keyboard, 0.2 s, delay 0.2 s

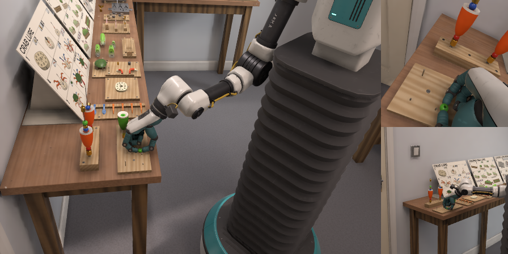R -89 684 711, 3 97 -26, -99 0 -11, 3, tips 18 33 106, 19 57 108, 7 43 71, -10 40 63, -21 39 57. Base. Camera 691, 6 62 78, 100 -10 0

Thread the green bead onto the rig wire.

> a1 r7 x2 middle 0 0 -1
